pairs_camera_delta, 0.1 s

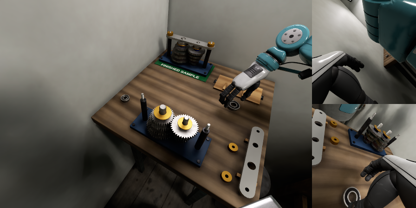R 282 -13 521, -1 65 76, -95 23 -21, 62, tips 15 8 124, 23 85 125, 6 85 126. L -360 246 88, 10 21 97, -20 96 -19, 96, tips 15 12 123, 21 -106 124, 4 -106 125. Base. Head -16 50. Camera 432, 0 -65 -76

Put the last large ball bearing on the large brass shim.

R: position x=+10 y=+2 z=+14 rotation rx=+0.3 ry=+0.3 rz=-0.3 grip=+1 thumb thumb_x=+0 thumb_y=+0 thumb_z=+0 index index_x=+0 index_y=+0 index_z=+0 middle middle_x=+0 middle_y=+0 middle_z=+0 | L: position x=+0 y=+0 z=+0 | base forward=+0 left=+0 turn_left=+0.0
